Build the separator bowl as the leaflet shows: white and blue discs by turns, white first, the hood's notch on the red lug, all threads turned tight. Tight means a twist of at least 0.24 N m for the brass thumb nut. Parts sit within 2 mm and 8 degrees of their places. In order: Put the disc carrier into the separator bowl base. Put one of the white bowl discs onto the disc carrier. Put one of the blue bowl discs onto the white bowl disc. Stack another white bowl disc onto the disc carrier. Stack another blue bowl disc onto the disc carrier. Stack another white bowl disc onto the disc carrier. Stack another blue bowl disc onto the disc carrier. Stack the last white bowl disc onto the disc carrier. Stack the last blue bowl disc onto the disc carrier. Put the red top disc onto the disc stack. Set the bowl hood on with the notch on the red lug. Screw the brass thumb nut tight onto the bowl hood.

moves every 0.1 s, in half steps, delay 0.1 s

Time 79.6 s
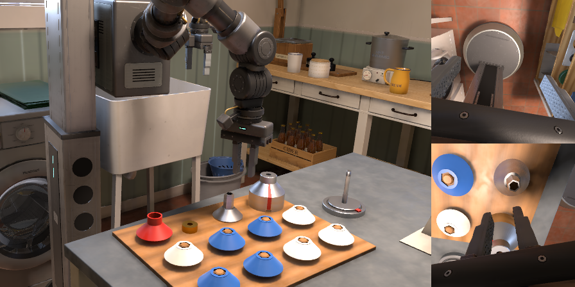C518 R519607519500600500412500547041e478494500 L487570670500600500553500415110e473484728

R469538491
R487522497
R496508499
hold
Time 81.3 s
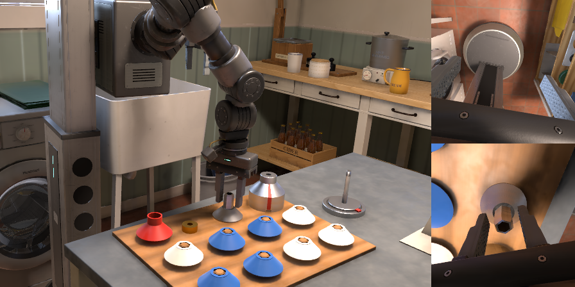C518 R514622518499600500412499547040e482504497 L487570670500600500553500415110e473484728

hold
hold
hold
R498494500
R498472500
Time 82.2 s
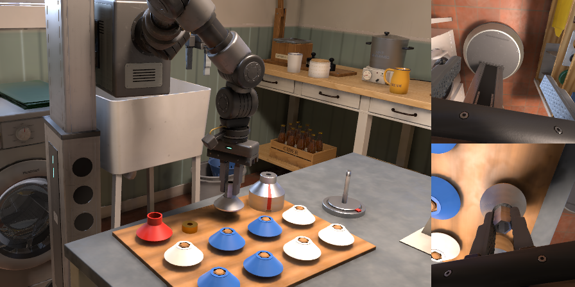C518 R514611518499600500412500548021e476495499 L487570670500600500553500415110e473484728

R544436515
R573454523
R595472530
R608484535500498500500
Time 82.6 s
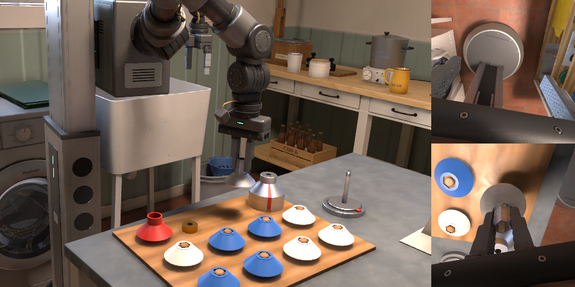C518 R525599521499600500412499547021e483491502 L487570670500600500553500415110e473484728

R611490538
R609490539e588546509
R609490537500498498500
R611488536e589544523
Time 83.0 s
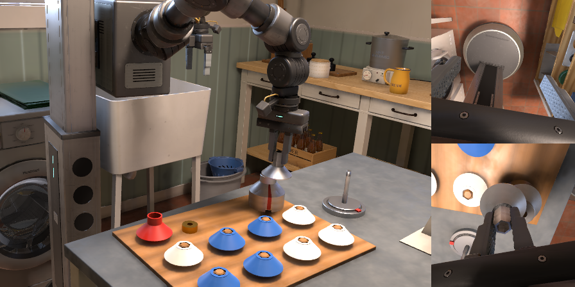C518 R548597529499600500411499546021e502500504 L487570670500600500553500415110e473484728

R609490537e589536531
R593492532e576540530
R576494528500498498500e563542527
R567492524e556532528
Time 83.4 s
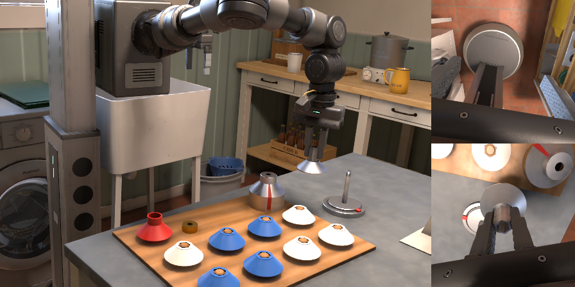C518 R569595535499600500411499545021e519508510 L487570670500600500553500415110e473484728

R565492522e552498540
R567494524e552460558
R567494526e552450566
R559496524
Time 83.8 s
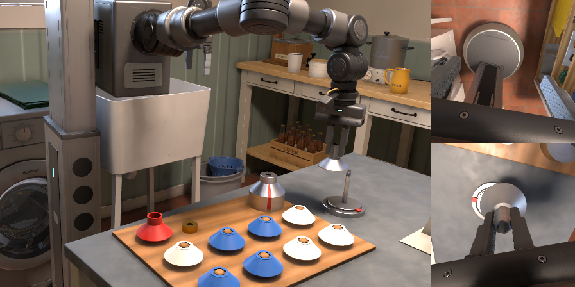C518 R582594539499600500411499545021e530503521 L487570670500600500553500415110e473484728

R548500520502498498500
R529504510
hold
hold
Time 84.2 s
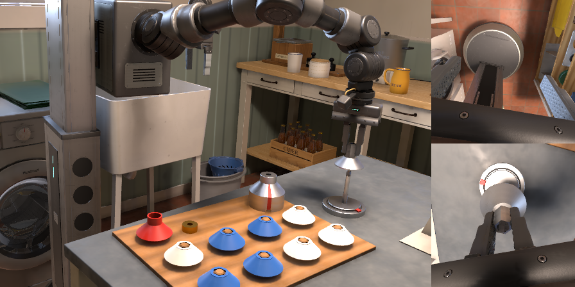C518 R590595543500600500410500544021e535502527 L487570670500600500553500415110e473484728

hold
hold
hold
R500508502
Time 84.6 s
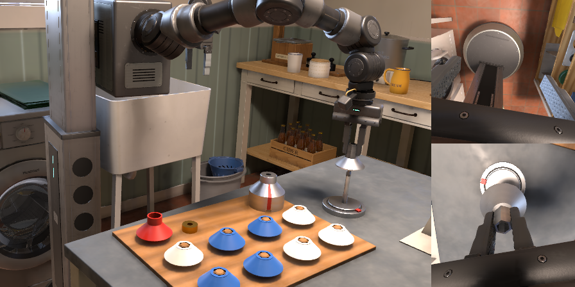C518 R590595543500600500410500544021e535502527 L487570670500600500553500415110e473484728

R500516500
R500518500
R500518500
R500528500
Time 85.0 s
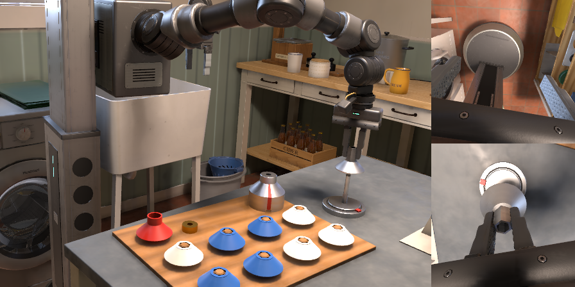C518 R591598543500600500410500544021e536503527 L487570670500600500553500415110e473484728

R500542502
R500556502
R500560502
R500550502
